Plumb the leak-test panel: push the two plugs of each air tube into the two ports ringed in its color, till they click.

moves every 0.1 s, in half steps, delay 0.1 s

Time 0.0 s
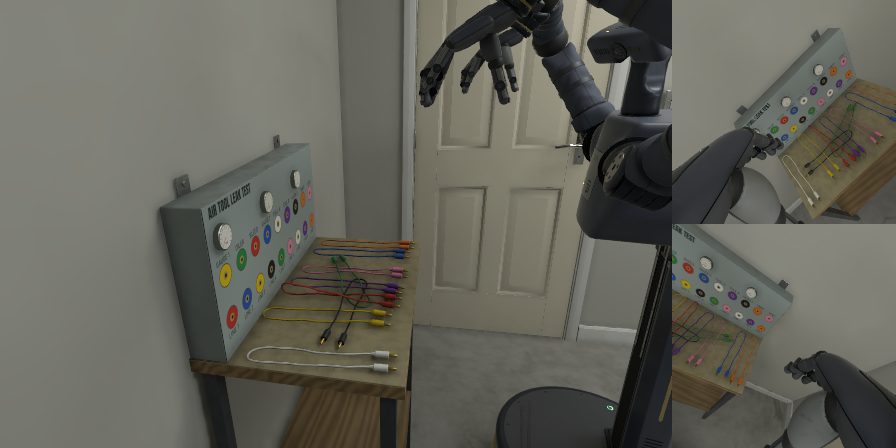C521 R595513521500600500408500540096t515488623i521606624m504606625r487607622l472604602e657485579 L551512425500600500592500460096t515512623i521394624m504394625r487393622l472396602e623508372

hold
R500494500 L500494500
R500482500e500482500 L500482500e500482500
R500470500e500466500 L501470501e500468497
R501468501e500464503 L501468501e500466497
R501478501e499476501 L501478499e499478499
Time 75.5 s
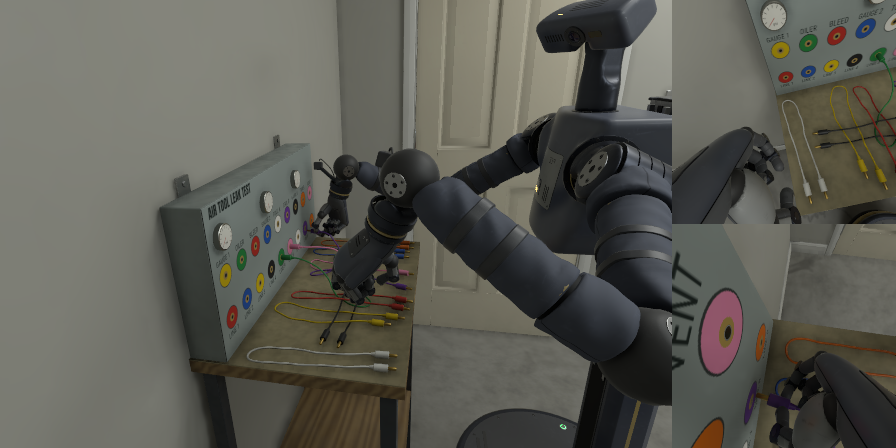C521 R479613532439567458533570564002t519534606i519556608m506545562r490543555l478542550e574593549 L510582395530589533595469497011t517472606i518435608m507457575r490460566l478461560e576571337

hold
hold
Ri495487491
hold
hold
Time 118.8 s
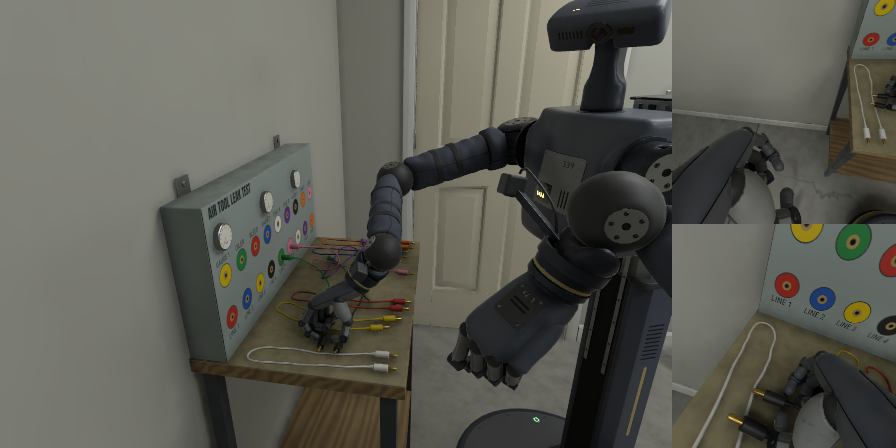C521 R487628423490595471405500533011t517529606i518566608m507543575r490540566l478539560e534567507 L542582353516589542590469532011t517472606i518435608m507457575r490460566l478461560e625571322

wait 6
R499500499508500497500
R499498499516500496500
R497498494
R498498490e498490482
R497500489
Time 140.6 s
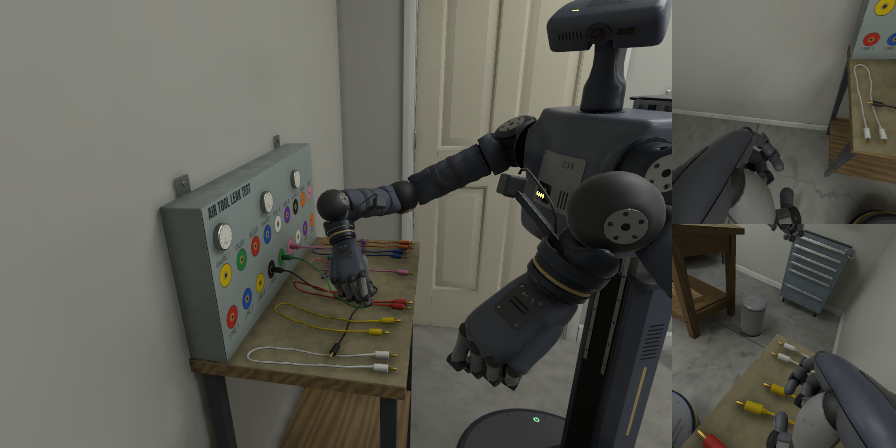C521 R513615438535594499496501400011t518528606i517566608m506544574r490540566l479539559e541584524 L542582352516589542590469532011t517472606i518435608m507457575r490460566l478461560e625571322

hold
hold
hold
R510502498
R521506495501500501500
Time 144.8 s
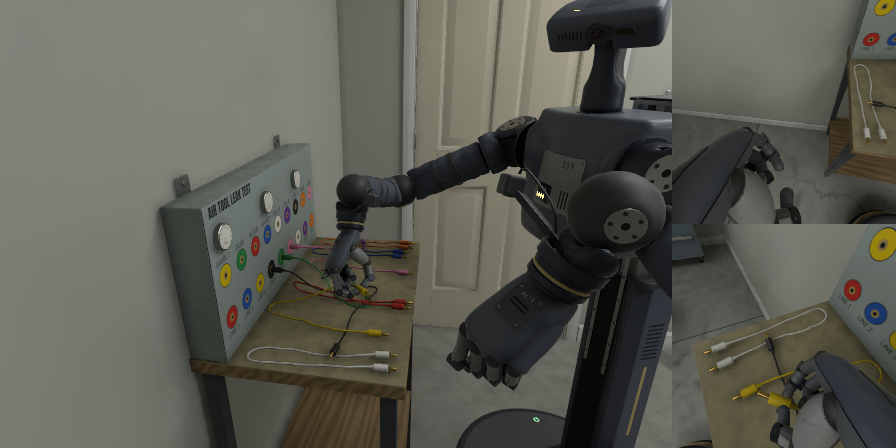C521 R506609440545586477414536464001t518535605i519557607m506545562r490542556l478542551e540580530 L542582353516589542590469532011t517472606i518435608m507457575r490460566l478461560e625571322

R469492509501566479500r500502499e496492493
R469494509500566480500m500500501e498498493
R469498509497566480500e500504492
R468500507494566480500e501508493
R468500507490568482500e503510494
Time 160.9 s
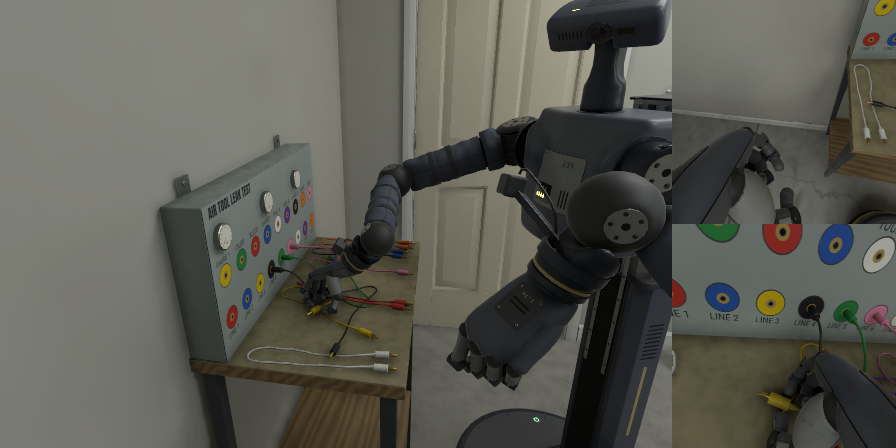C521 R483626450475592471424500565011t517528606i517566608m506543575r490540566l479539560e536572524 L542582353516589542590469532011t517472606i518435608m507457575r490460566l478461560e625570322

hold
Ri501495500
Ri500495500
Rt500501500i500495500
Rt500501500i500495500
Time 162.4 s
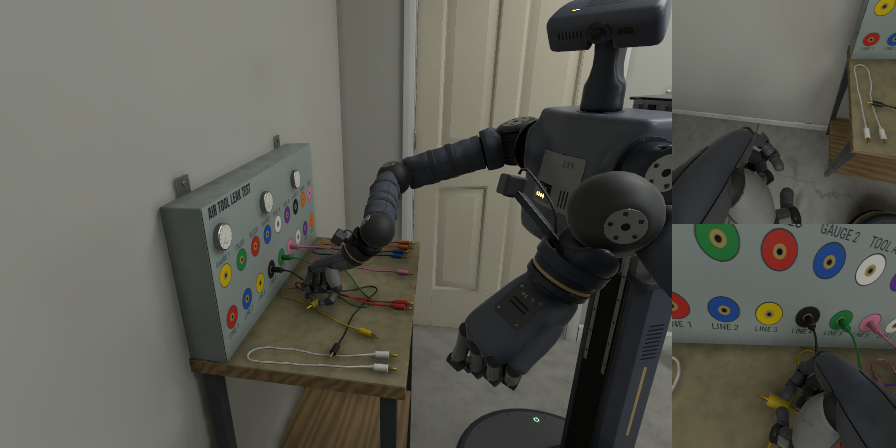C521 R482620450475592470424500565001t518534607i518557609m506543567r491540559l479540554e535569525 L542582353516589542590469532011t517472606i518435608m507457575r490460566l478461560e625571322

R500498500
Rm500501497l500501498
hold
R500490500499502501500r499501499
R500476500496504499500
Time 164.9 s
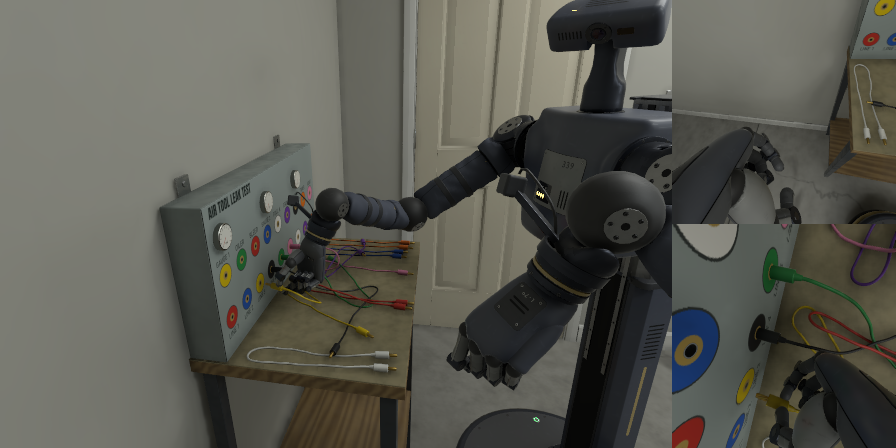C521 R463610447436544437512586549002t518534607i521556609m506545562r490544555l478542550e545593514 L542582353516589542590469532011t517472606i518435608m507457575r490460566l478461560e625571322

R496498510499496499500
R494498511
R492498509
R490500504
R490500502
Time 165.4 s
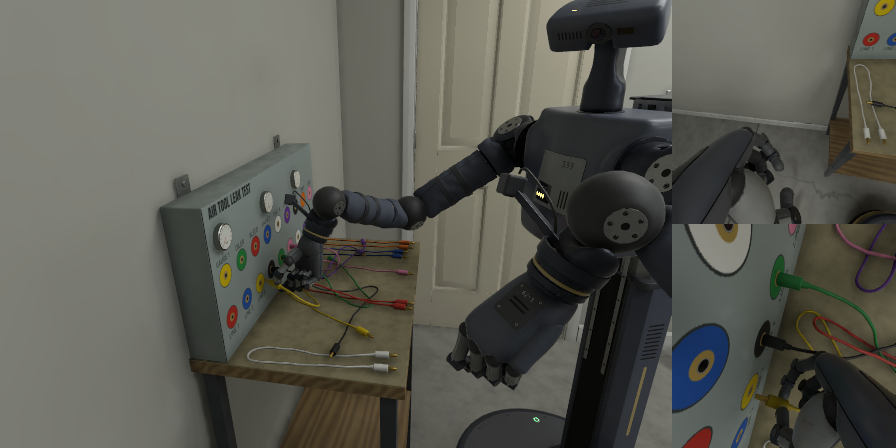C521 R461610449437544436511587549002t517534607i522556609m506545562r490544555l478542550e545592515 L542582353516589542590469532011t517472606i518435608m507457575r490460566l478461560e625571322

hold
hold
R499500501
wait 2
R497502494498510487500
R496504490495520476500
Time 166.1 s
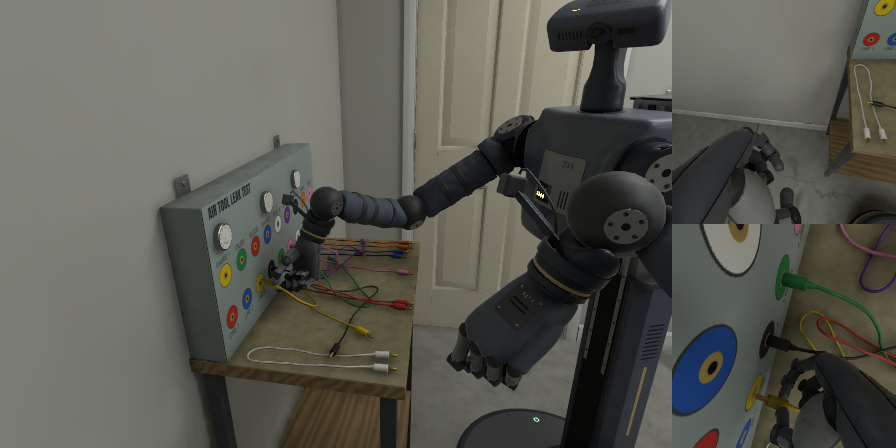C521 R460610449437546438516586548002t517534607i522556609m506545562r490544555l478542550e544591513 L542582353516589542590469532011t517472606i518435608m507457575r490460566l478461560e625571322

R497502492496516482500
hold
R501500501
hold
hold
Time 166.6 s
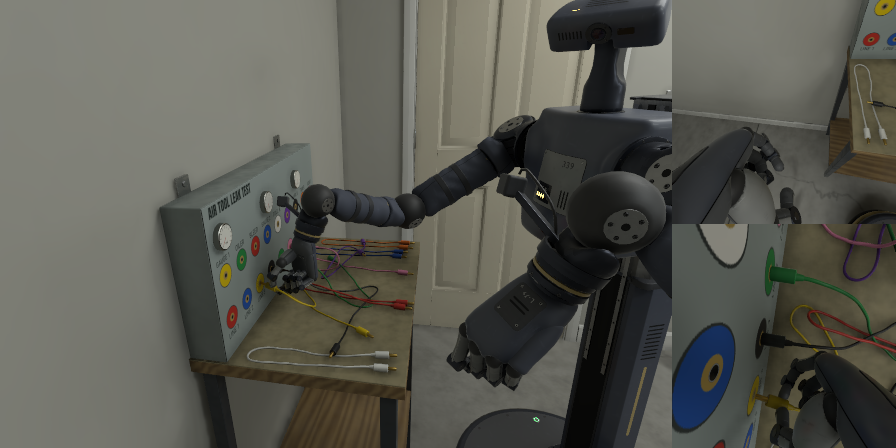C521 R459611448436550442526586545002t517534607i522556609m506545562r490544555l478542550e543589510 L542582353516589542590469532011t517472606i518435608m507457575r490460566l478461560e625571322

hold
R499502499
R499502499
R497500500
R496500501
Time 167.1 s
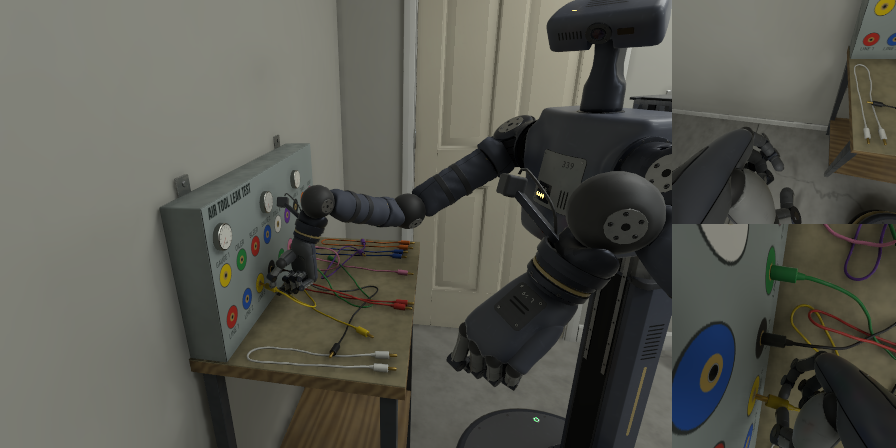C521 R459611448436550441526586545002t517534607i522556609m506545562r490544555l478542550e543589509 L542582353516589542590469532011t517472606i518435608m507457575r490460566l478461560e625571322

R493500502
R493500502
R493498502
R493498502
Rt503516491i500484490m500500501r500499501l500500501
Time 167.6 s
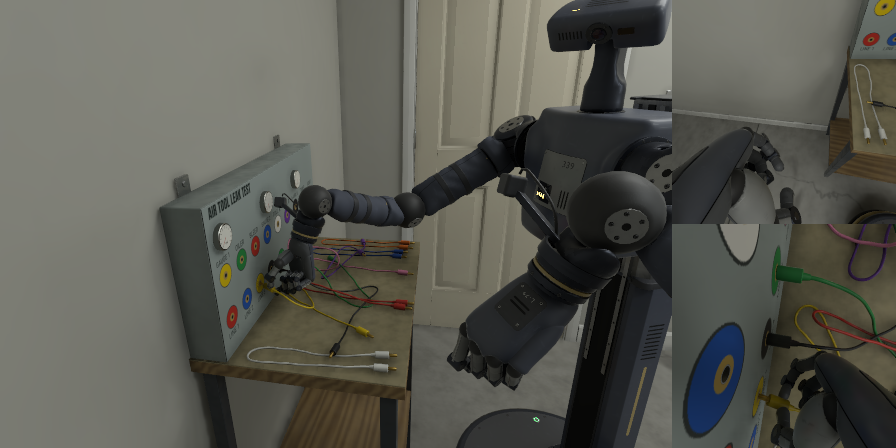C521 R458611448436550441526585545001t516534607i522556609m506545562r490544555l478542550e542588509 L542582353516589542590469532011t517472606i518435608m507457575r490460566l478461560e625571322

Rt503518489i500482488
Rt504521487i502480486
Rt505523485i505478483
Rt506527480i506474477l501500500
R499500507t506528479i507473476
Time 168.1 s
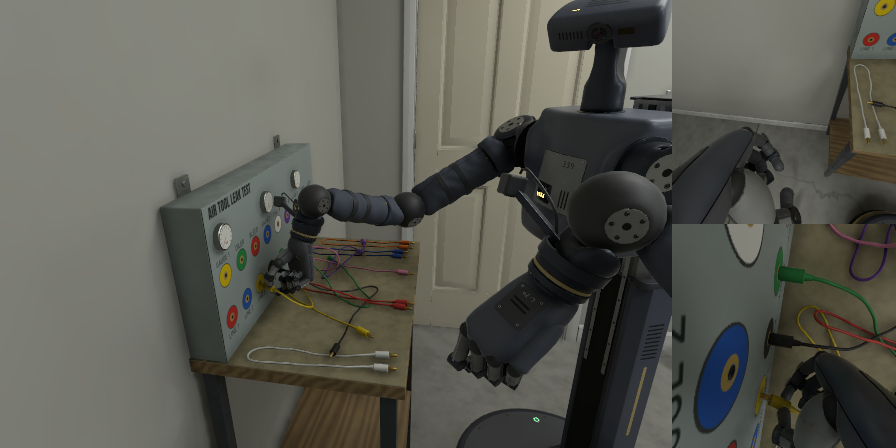C521 R457611448436550441526586545001t516535607i518556609m506545563r490543556l478542551e542588509 L542582353516589542590469532011t517472606i518435608m507457575r490460566l478461560e625571322

R500498511
R499496516
R497494517e503504503
R495494514503510500500e505508483
R492494509504522501500e515518453
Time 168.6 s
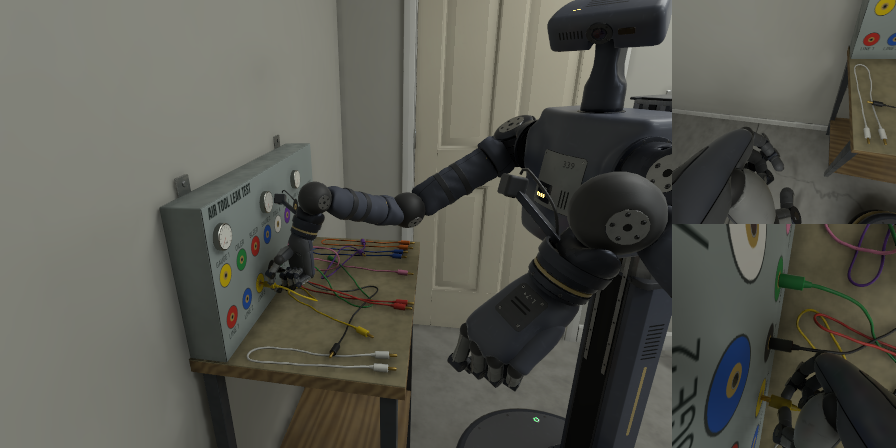C521 R457609450435551443527585545001t515536607i518557609m506545563r490543556l478542551e543589508 L542582352516589542590469532011t517472606i518435608m507457575r490460566l478461560e625571322

R487494507506526506500e520522439
R485492507506524508500e518514445
R480492512e508500469
R476492510500504503500t507526481i508471475
R476492510499498501500t507527480
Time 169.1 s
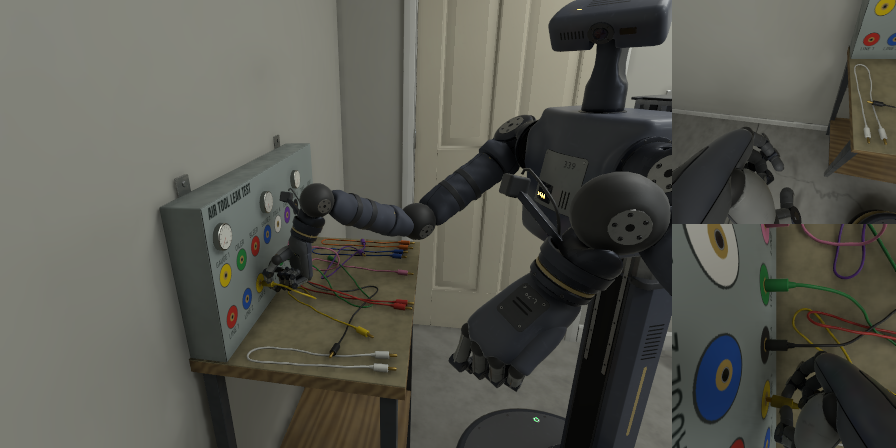C521 R456609450427550454531585544000t514538605i518560609m506545563r490543556l478542551e546591497 L543582352516589542590469532011t517472606i518435608m507457575r490460566l478461560e625570322

R475492509
R473494510
R475498509500500500500
R482496507
R483494506
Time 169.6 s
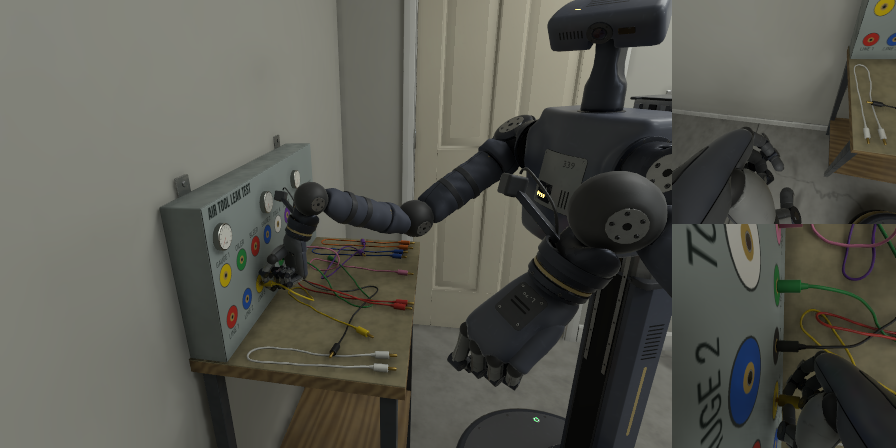C521 R453608451428550453531585544000t513540604i518561609m506545563r490543556l478542551e545589497 L542582352516589542590469531011t517472606i518435608m507457575r490460566l478461560e625570322

R482494507
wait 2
R485498507
Rt509523483
R483498509
R480498509
R477498509
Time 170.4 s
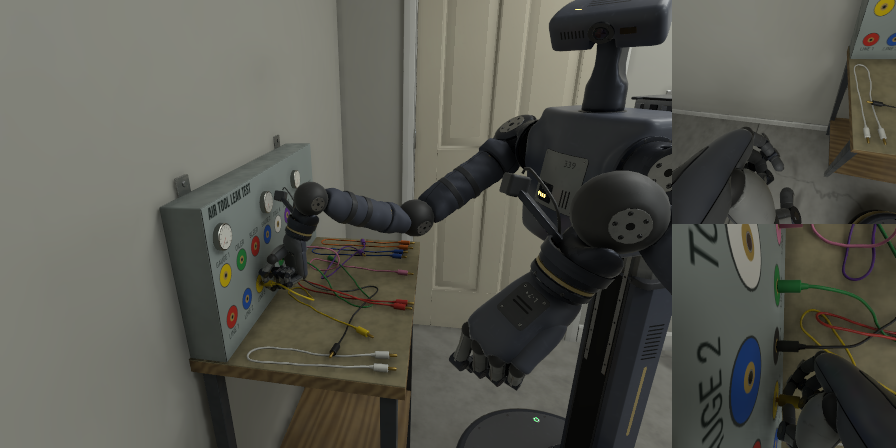C521 R453608451428550453530585544000t513540604i518562609m506545563r490543556l478542551e545589497 L543582352516589542590469532011t517472606i518435608m507457575r490460566l478461560e625570322

R476500510
hold
hold
hold
R487500504i507469478
R493500502t508516490i506475484m500499502r500499502l500499501
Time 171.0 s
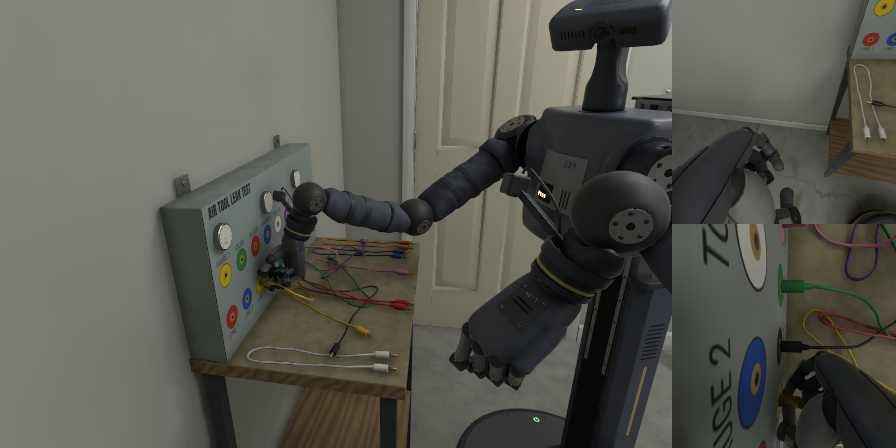C521 R452608451427550453530585544000t512540604i518562609m506545563r490543556l478542551e545589497 L543582352516589542590469531011t517472606i518435608m507457575r490460566l478461560e625570322

R499500499t506502499i502490494m500498507r500496504l501499503
R503498500500498500500t505491502i500503498m500500508r500498508l501498507
R509492506501496499500t504489503i499506499m500499509r500499508l500499505
R520486514503492497500t503489503i499506499m500500505r500500507
R540478531504484496500t500495500m500500503l500500502
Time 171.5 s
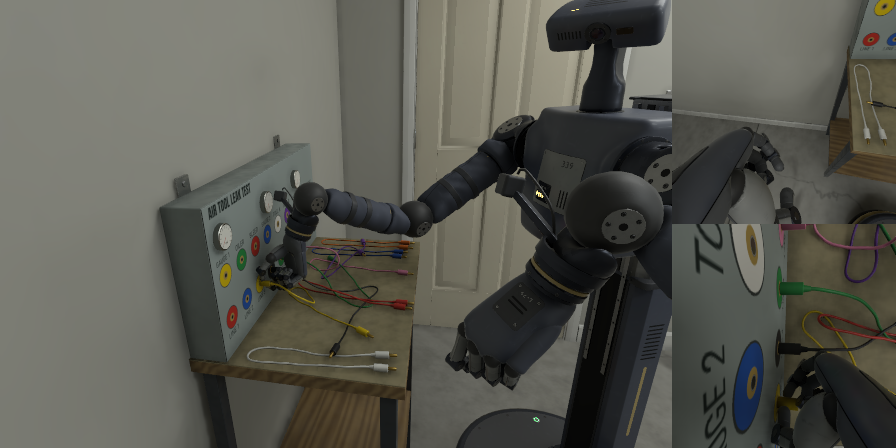C521 R454608452428551452530584545009t517530607i518564608m506544572r490540564l479540557e546591498 L542582353516589542590469531011t517472606i518435608m507457575r490460566l478461560e625570322

R557470547507474496500i500501500m500500501r500500501
R569464564513462496500e508524569
R573462577517454494500t500501499l500500501e503508595
R572462584520446494500t500501500i500499500e499494608
R569464584521442495500i500499500l500499501e503488603
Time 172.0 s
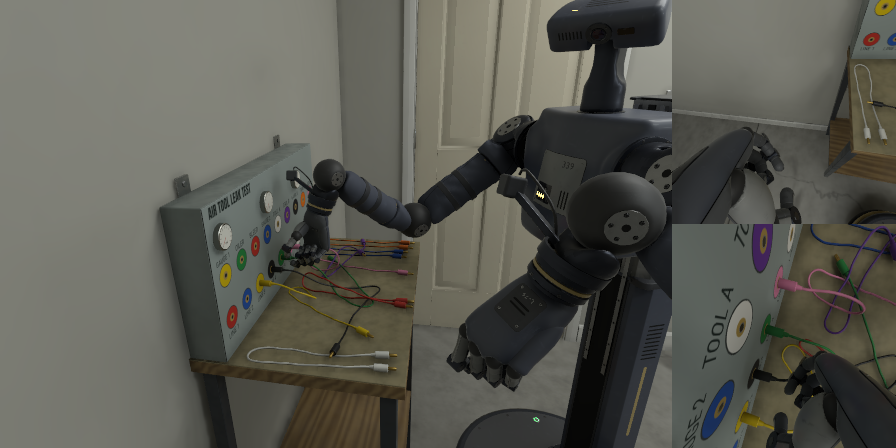C521 R471599467448559438516578561012t517528606i517566608m506543574r490540566l479540559e547595519 L542582353516589542590469531011t517472606i518435608m507457575r490460566l478461560e625571322

R568464583521438498500e506474612
R567464580521438498500e510456624
R566464581523438503500e517444628
R565466583523438505500e527434627
R563466581521438507500e541422630
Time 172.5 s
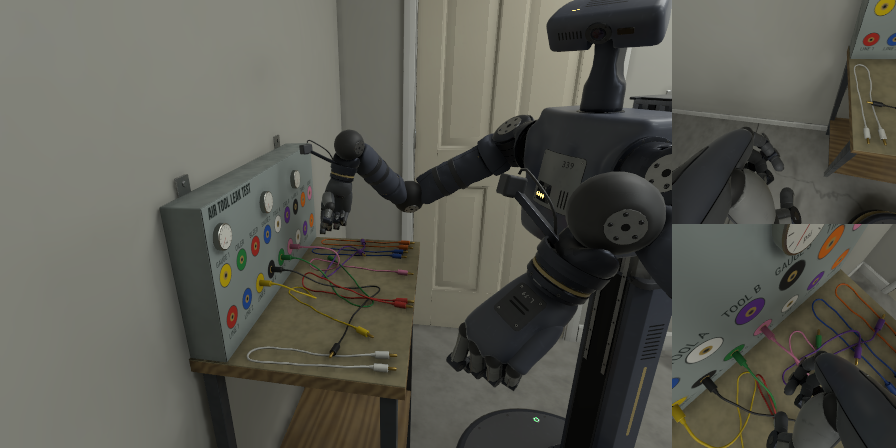C521 R491590489485573433475563574011t517528606i517566608m506543574r490540566l478539560e552584552 L542582353516589542590469531011t517472606i518435608m507457575r490460566l478461560e625571322

R563464578519438510500e555414624
R563466578517438511500e569412615
R562468574514438511500e580420601
R552472564511448511500
R539478549509460511500
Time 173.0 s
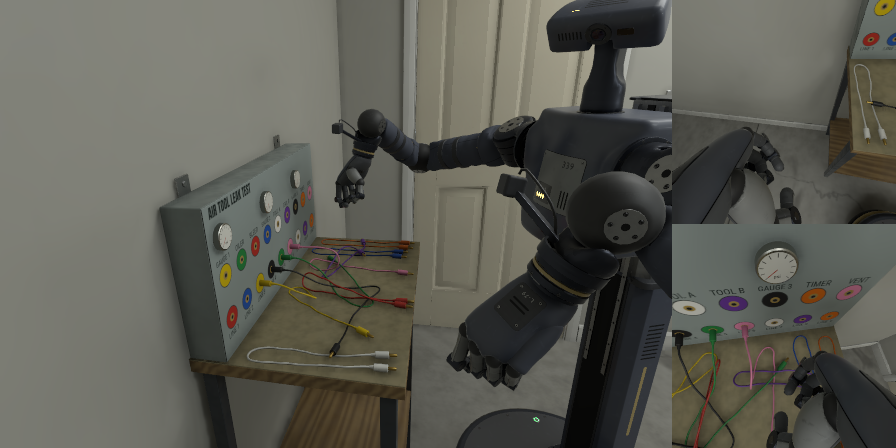C521 R509582511512583446431546556011t517528606i517566608m506543574r490540566l478539560e570563580 L542582353516589542590469531011t517472606i518435608m507457575r490460566l478461560e625571322

R522488527504476507500
hold
hold
hold
B500500499
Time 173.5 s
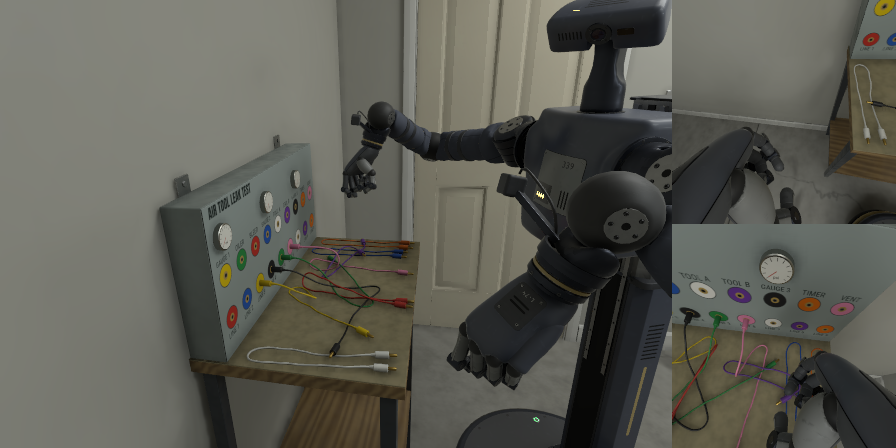C521 R513580516516585450422542546011t517528606i517566608m506543574r490540566l478539560e575560584 L542582353516589542590469532011t517472606i518435608m507457575r490460566l478461560e625571322

B500500493
B500500481
R500500503 L499500501 B500500466
B500500453
R501500504 L499498504 B500500443
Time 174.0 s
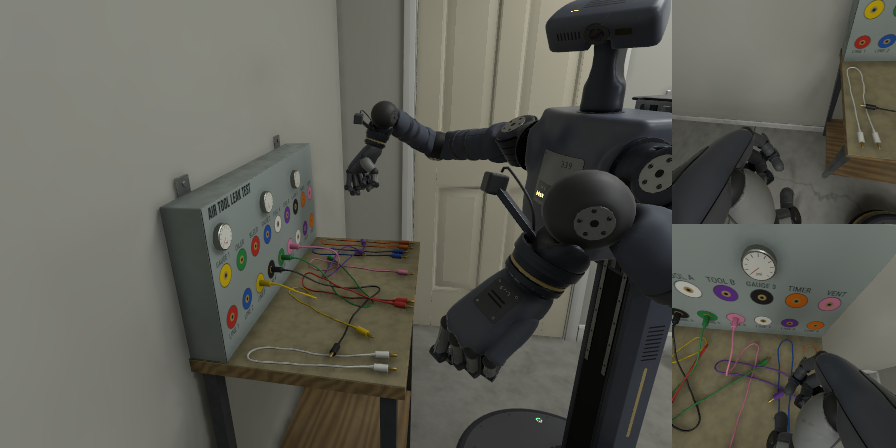C521 R517579525512585450426542552011t517528606i517566608m506543574r490540566l478539560e586560589 L535582360519589541592469525011t517472606i518435608m507457575r490460566l478461560e612571324

R503500503 B500500435
B500500430
R501500501 L499500501 B500500427
B500500427
L501500501 B500500429
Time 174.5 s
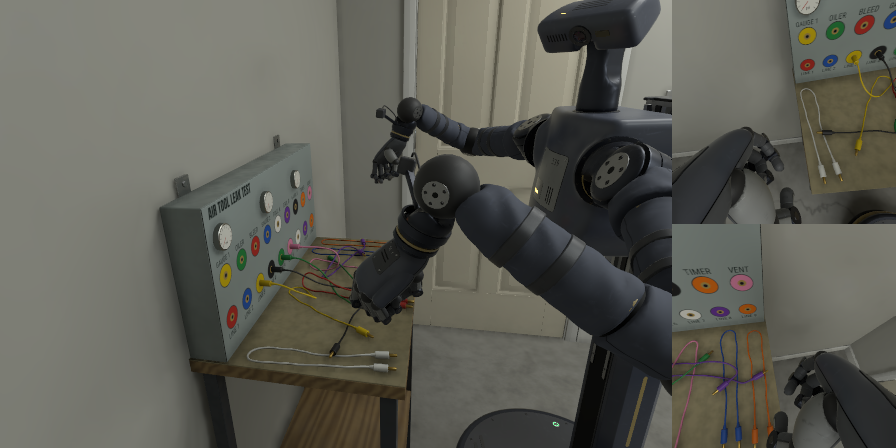C521 R538580554499585448441542569011t517528606i517566608m506543574r490540566l478539560e623560599 L512582390529589535595469501011t517472606i518435608m507457575r490460566l478461560e577571336

B500500434
B500500442
B500500453
L500500497 B500500465
R497500497 B500500478
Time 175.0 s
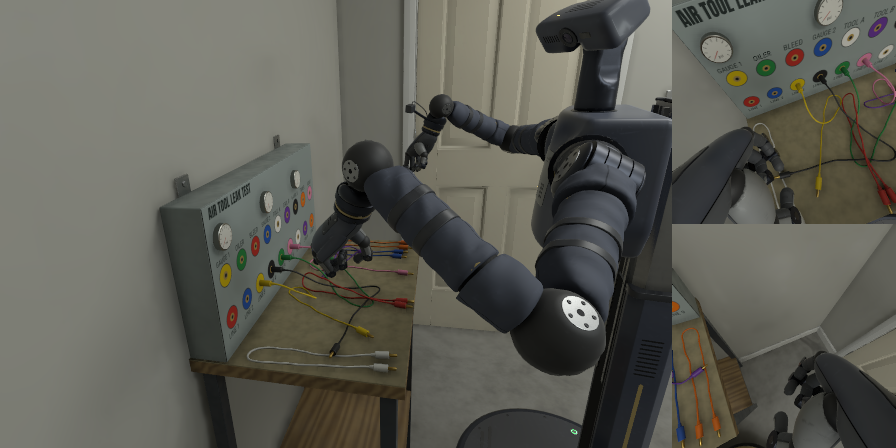C521 R562580574487585449458542581011t517528606i517566608m506543574r490540566l478539560e652560599 L501582420536589527593469480011t517472606i518435608m507457575r490460566l478461560e553571352

L500500497 B500500491
R497498497 L500500494
hold
hold
hold
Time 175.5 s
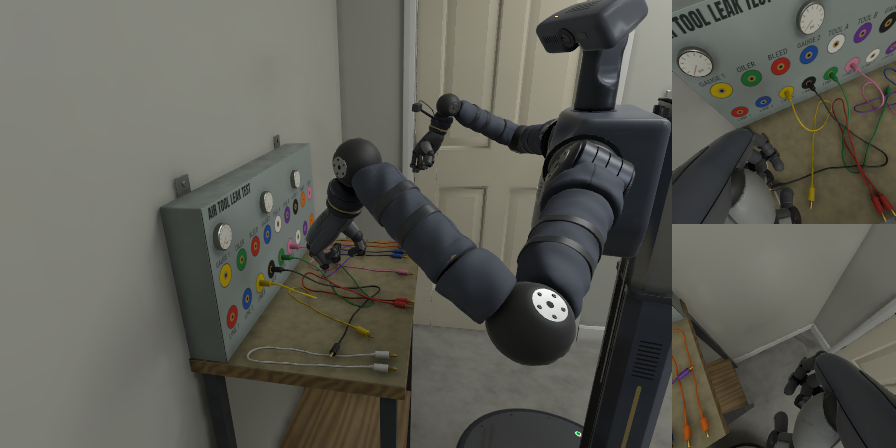C521 R564579576486585450460542582011t517528606i517566608m506543574r490540566l478539560e653560599 L500582423537589526592469477011t517472606i518435608m507457575r490460566l478461560e552570352

hold
L509504506500510503500
L517510511500524506500
L527518521502542507500
L537524531502556510500
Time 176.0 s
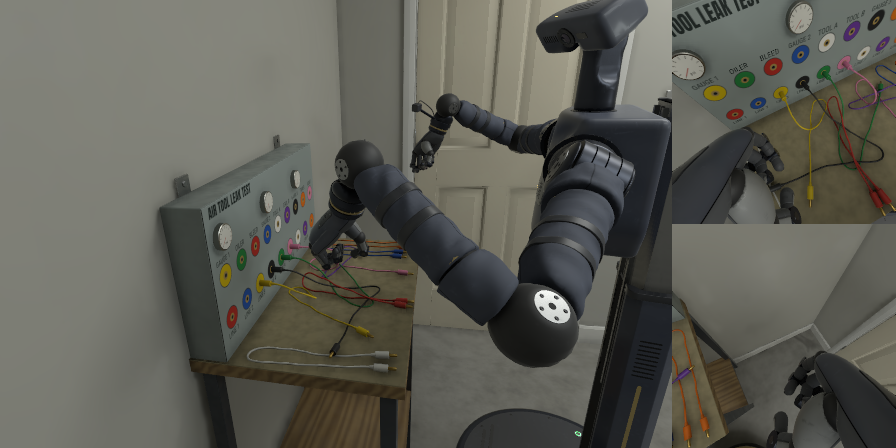C521 R564579576486585450460542582011t517528606i517566608m506543574r490540566l478539560e653560599 L502583425537590522590472466011t517472606i518435608m507457575r490460566l478461560e553572353

L543530533503562511500
L546530533506566511500
L549530536507568510500
L549530536509568511500
L549532536510568510500
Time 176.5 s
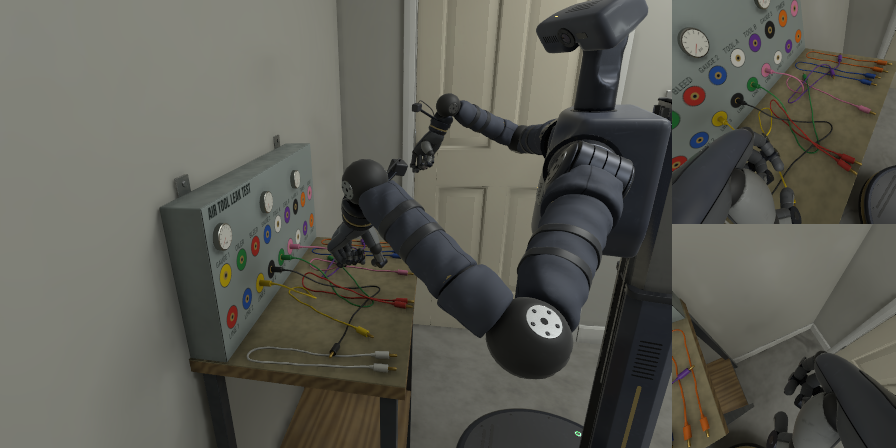C521 R564579576486585450460542582011t517528606i517566608m506543574r490540566l478539560e653560599 L514592433535594503556482419011t517472606i518435608m507457575r490460566l478461560e553580356

L550534538510568507500
L550534538511568506500
L550538538513568504500
L547554535513566504500
L543566531513562501500e503548540
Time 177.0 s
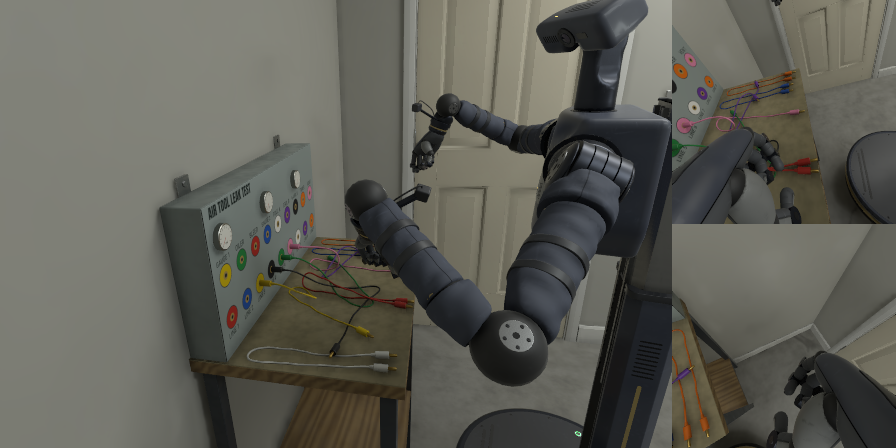C521 R564579576486585450460542582011t517528606i517566608m506543574r490540566l478539560e653560599 L528602443527596493495494400011t517472606i518435608m507457575r490460566l478461560e551590365

L529564519510546501500
L511554508506528500500
L504532501503512500500
hold
hold
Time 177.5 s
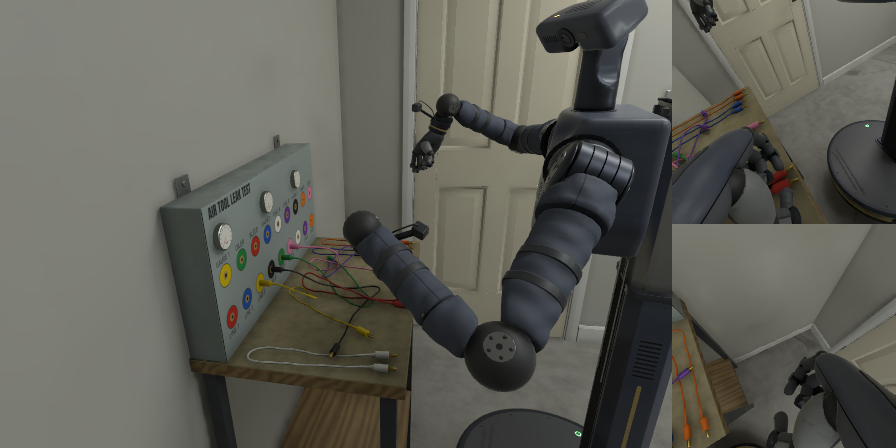C521 R564579576486585450460542582011t517528606i517566608m506543574r490540566l478539560e653560599 L533615447525597491466500406011t517472606i518435608m507457575r490460566l478461560e552596370

hold
L493490504501500504500
L485478510503498511500
L475462520504496518500
L468456527507494524500
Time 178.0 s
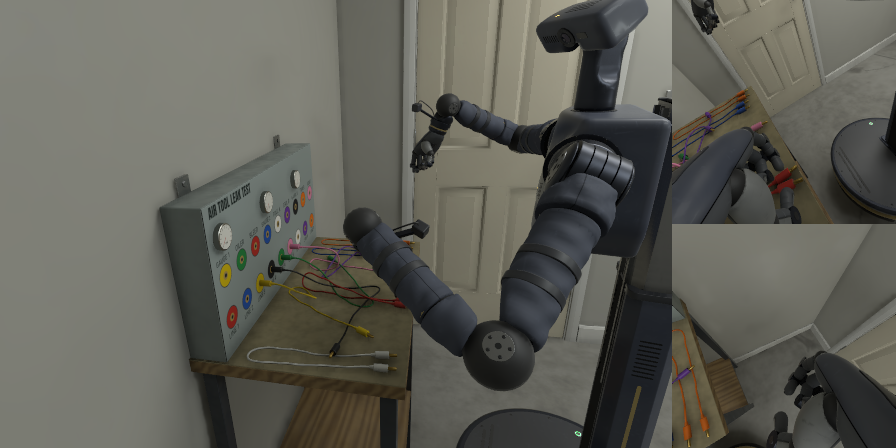C521 R564579576486585450460542582011t517528606i517566608m506543574r490540566l478539560e653560599 L530612448519598493467500406011t517472606i518435608m507457575r490460566l478461560e550595371

L469484526507494521500
L476520519506494517500
L487536507
L496534501501500504500
L500520500
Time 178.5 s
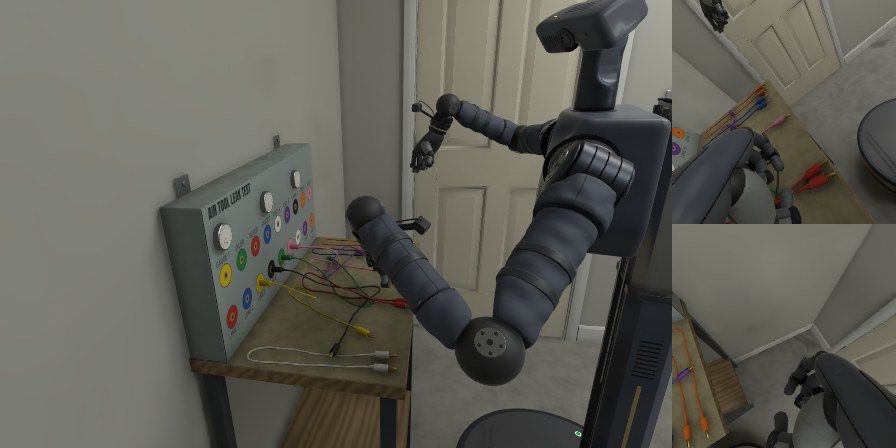C521 R564579576486585450460542582011t517528606i517566608m506543574r490540566l478539560e653560599 L523613454505600498471499404011t517472606i518435608m507457575r490460566l478461560e551596372

hold
hold
L507492496499500496500
L517482491497504489500
L529466484494508480500
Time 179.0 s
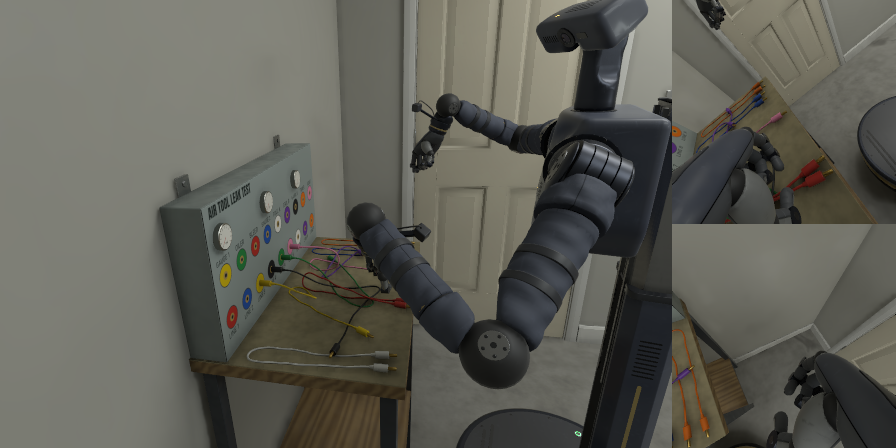C521 R564579576486585450460542582011t517528606i517566608m506543574r490540566l478539560e653560599 L525613453506600497470500405011t517472606i518435608m507457575r490460566l478461560e550596372

L537460480493510476500
L531488483493508479500
L522524488494506483500
L513538493496504490500
L503534497
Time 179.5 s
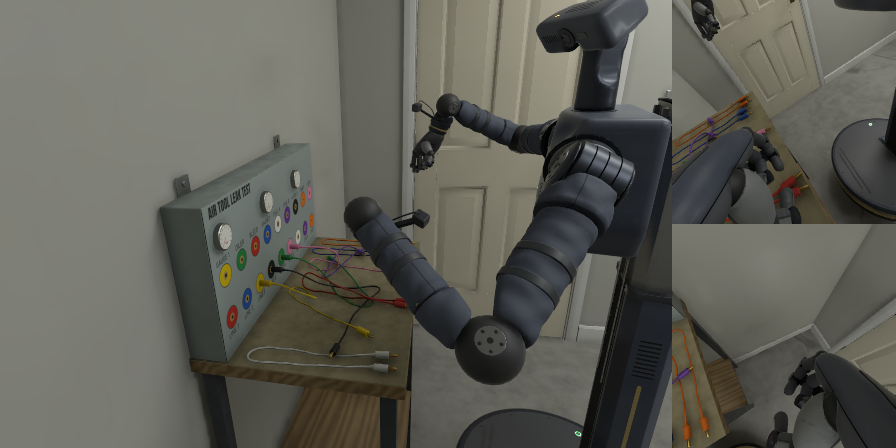C521 R564579576486585450460542582011t517528606i517566608m506543574r490540566l478539560e653560599 L533612449523597491463500407011t517472606i518435608m507457575r490460566l478461560e550595371

L500520500
hold
hold
L500500500
Li503506502
Li504509503
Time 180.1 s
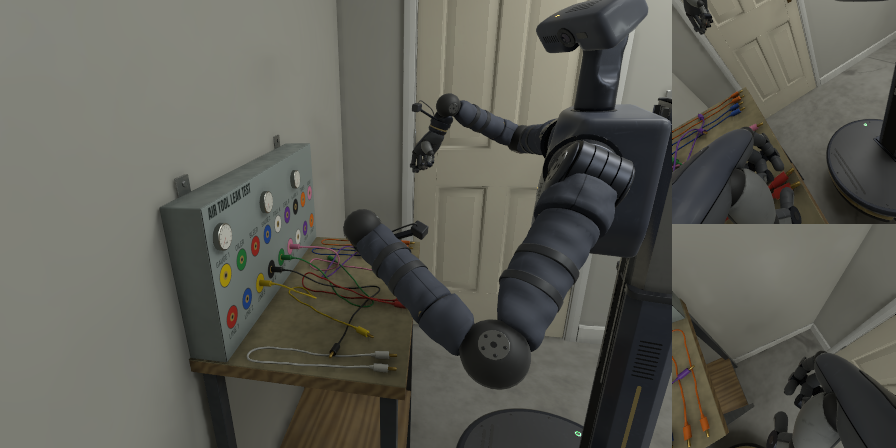C521 R564579576486585450460542582011t517528606i517566608m506543574r490540566l478539560e653560599 L533615449524597490463500407011t517472606i518435608m507457575r490460566l478461560e551596371

Li503509502
Li501510501
Li500506502
Li500503503
Li500498504
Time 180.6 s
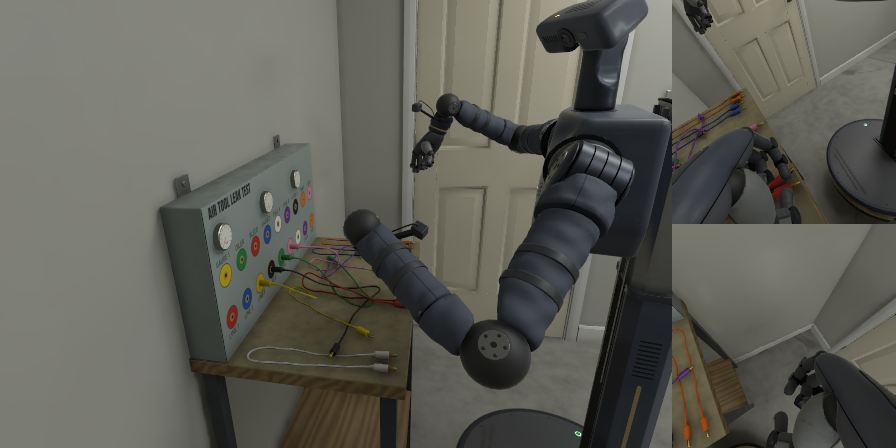C521 R564579576486585450460542582011t517528606i517566608m506543574r490540566l478539560e653560599 L533615449524597490463500407004t517472606i521448613m507457575r490460566l478461560e551596371

Li500496505
Li500496505
Li500496504
Li500495504
Li500495504
Li500495504
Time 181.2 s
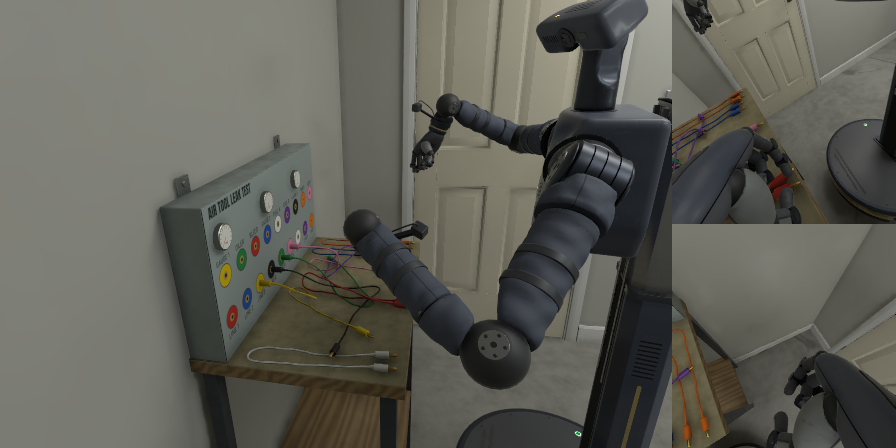C521 R564579576486585450460542582011t517528606i517566608m506543574r490540566l478539560e653560599 L533615449524597490463500407009t517472606i521439621m507457575r490460566l478461560e551596371

L500502500i500495503
L500512500501502499500i500495503
L500524500
L500530500500502500500
L500528500
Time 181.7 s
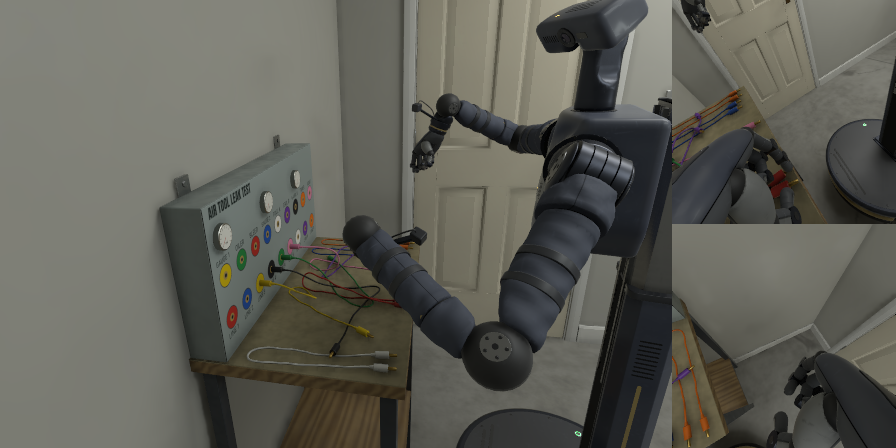C521 R564579576486585450460542582011t517528606i517566608m506543574r490540566l478539560e653560599 L533620449524597490462500408012t518472606i521433626m507457575r490460566l478461560e552597371

L503522500
L500516500
L496510496
L490504490
L489500489
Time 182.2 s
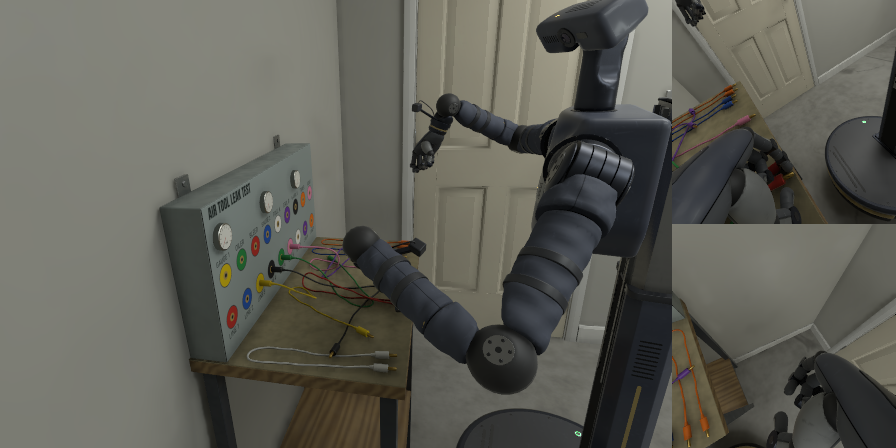C521 R564579576486585450460542582011t517528606i517566608m506543574r490540566l478539560e653560599 L532623448524597490461500408012t517472606i521432626m507457575r490460566l478461560e553598371

L487500487500502500500i499501499
L483500492499510496500
L477500495497520494500i499502499
L477500497497524494500i500500501
L477500497497526494500e462482525
